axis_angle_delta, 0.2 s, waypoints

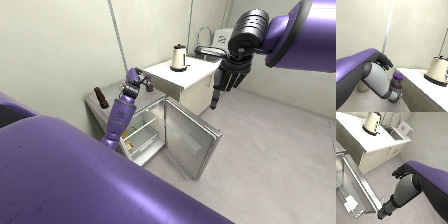R 720 47 1161, 0 0 -100, 100 0 0, 168, tips 26 -18 216, 37 182 218, 7 183 219, -22 184 213, -49 181 180. L 861 663 1076, 87 3 -49, -22 -87 -43, 120, tips 26 -9 217, 37 -154 220, 7 -155 219, -22 -156 213, -48 -159 190. Camera 124 40 1509, 66 36 -66, 47 -88 -1

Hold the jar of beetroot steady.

right position: 0.0 0.0 0.0; rotation: 0.73 -0.65 0.24 0.1
left position: 0.3 -0.1 -1.7; rotation: -0.41 -0.45 0.79 9.5; gripper: 12.0; thumb: 0.0 0.0 0.0; index: 0.0 0.0 0.0; ring: 0.0 0.0 0.0; little: 0.0 0.0 0.0
